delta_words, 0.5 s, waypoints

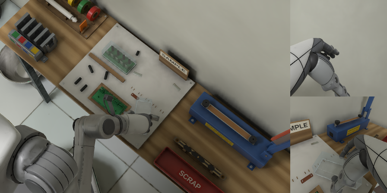R 5 1613 471, 9 89 45, 99 -1 -16, 33, tips 14 17 126, 16 83 126, 7 48 70, -11 46 62. L -310 966 661, 96 28 -7, -17 33 -93, 104, tips 9 10 133, 25 -112 135, 7 -113 135, -11 -113 131. Camera 1665, 1 95 32, 100 -1 0

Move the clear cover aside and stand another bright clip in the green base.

R left 9 down 17 near 23 cw 11 close 15t500505500i501497500m500500500r500500501 L right 1 tipaway 0
